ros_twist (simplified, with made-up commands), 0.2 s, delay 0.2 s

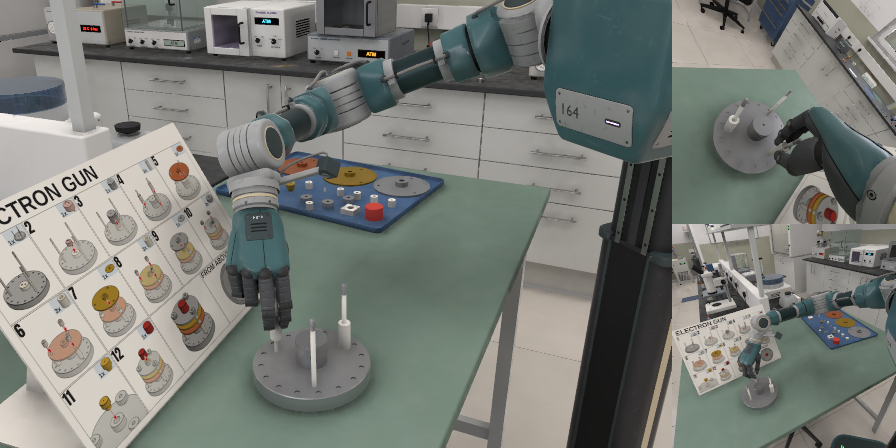R 564 -38 75, 0 4 -100, 31 95 4, 6, tips 15 38 124, 24 58 125, 5 59 125, -10 43 56, -22 42 51. Base. Camera 805 635 523, -40 -82 -41, -90 44 -1

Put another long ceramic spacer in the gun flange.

twist: {linear: {x: -0.001, y: 0.001, z: -0.014}, angular: {x: 0.00, y: 0.00, z: 0.00}}
gripper: {position: 0.000}
thumb: {thumb_x: 0.002, thumb_y: 0.029, thumb_z: -0.014}
index: {index_x: -0.006, index_y: -0.015, index_z: -0.005}
middle: {middle_x: -0.003, middle_y: -0.012, middle_z: -0.008}
ring: {ring_x: 0.000, ring_y: 0.000, ring_z: 0.000}
little: {little_x: 0.000, little_y: 0.000, little_z: 0.000}
cmd_vel: {linear: {x: 0.000, y: 0.000}, angular: {z: 0.00}}
